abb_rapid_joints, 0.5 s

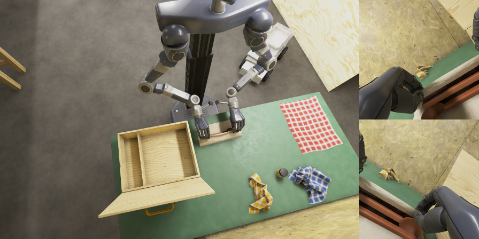R joints 83 33 -147 97 -70 -54 111, 440 -94 901, 64 11 -76, 76 1 64, 0, tips 16 47 121, 19 60 126, 5 55 124, -13 53 121, -27 54 109. L joints 82 31 -147 96 -70 -56 110, 439 84 899, 64 -10 -76, -77 0 -64, 0, tips 16 -49 120, 21 -60 126, 3 -56 124, -13 -52 121, -28 -54 109. Torso joints 693. Base. Camera 766 -342 2060, -38 8 -92, 23 97 0
T_ROB_R: MoveAbsJ [83.0,33.3,-147.0,97.3,-70.3,-54.4,110.9], vmax, fine, tool0;
T_ROB_R: g_MoveTo 0.0;
T_ROB_R: Set_thumb [16.5,46.9,121.3];
T_ROB_R: Set_index [18.6,60.4,125.7];
T_ROB_R: Set_middle [4.7,55.0,123.9];
T_ROB_R: Set_ring [-12.6,52.5,121.4];
T_ROB_R: Set_little [-27.2,54.1,109.1];
T_ROB_L: MoveAbsJ [81.9,31.0,-146.8,96.3,-69.9,-56.2,109.6], vmax, fine, tool0;
T_ROB_L: g_MoveTo 0.0;
T_ROB_L: Set_thumb [15.5,-49.4,120.3];
T_ROB_L: Set_index [21.2,-59.9,125.9];
T_ROB_L: Set_middle [3.3,-56.2,124.5];
T_ROB_L: Set_ring [-13.0,-52.1,121.1];
T_ROB_L: Set_little [-27.9,-53.9,109.1];
Set_torso [693.3];
Set_base [0.0,0.0,0.0];

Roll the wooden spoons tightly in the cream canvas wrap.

T_ROB_R: MoveAbsJ [82.9,33.2,-146.4,96.9,-70.2,-54.1,110.9], vmax, fine, tool0;
T_ROB_R: Set_thumb [19.1,70.5,108.1];
T_ROB_R: Set_index [19.4,39.7,117.2];
T_ROB_R: Set_middle [4.9,48.6,120.8];
T_ROB_R: Set_little [-27.1,54.1,109.1];
T_ROB_L: MoveAbsJ [81.8,31.0,-146.3,96.2,-69.6,-55.9,109.5], vmax, fine, tool0;
T_ROB_L: Set_thumb [19.0,-70.5,107.7];
T_ROB_L: Set_index [20.1,-40.0,117.2];
T_ROB_L: Set_middle [4.2,-48.3,120.6];
T_ROB_L: Set_ring [-13.0,-52.8,121.1];
T_ROB_L: Set_little [-27.8,-53.9,109.1];
Set_base [-0.5,0.0,0.0];
